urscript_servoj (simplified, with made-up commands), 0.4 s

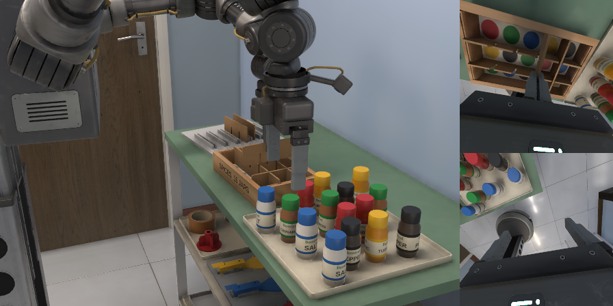R joints -30 132 21 122 -57 22 147, 419 -427 1052, 0 0 -100, 0 -100 0, 110. L joints 97 5 -114 84 -68 10 0, 545 66 895, 0 0 -100, 19 -98 0, 2. Torso joints 740. Base. Camera 167 -1150 1375, 21 91 -36, 97 -23 -2
right: servoj([-0.5238, 2.3046, 0.3682, 2.1240, -0.9963, 0.3790, 2.5666])
right: rq_move(0)
left: servoj([1.6976, 0.0899, -1.9870, 1.4634, -1.1797, 0.1704, 0.0031])
left: rq_move(250)
set_torso([0.740])
set_base([0.000, 0.000, 0.0000])

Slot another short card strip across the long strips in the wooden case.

left: servoj([1.6422, 0.0800, -2.0099, 1.4302, -1.1493, 0.1319, -0.0150])
left: rq_move(254)
set_base([0.000, 0.000, 0.0001])
